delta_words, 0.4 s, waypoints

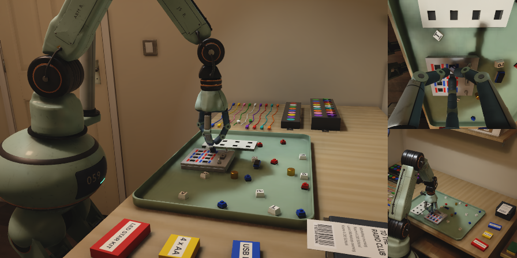R 43 291 911, 0 100 0, 66 0 -75, 10, tips 0 -14 145, 11 6 145, -11 6 144. Base. Camera 352, -1 27 96, 100 4 0

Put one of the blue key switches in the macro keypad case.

R up 2 open 18t500493501i508504501m492504502 B500500500
